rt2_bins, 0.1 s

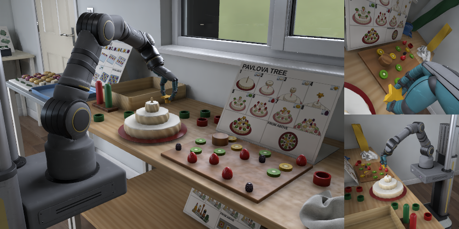R 502 88 175, 0 -1 -100, 19 -98 1, 21, tips 12 14 105, 17 48 106, 2 49 107. Base. Camera -300 -832 515, 63 71 -32, 75 -67 -1

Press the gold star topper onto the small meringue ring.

0 130 144 131 128 128 133 235 128 128 128 128 128 128 128 128 128 128 128 128
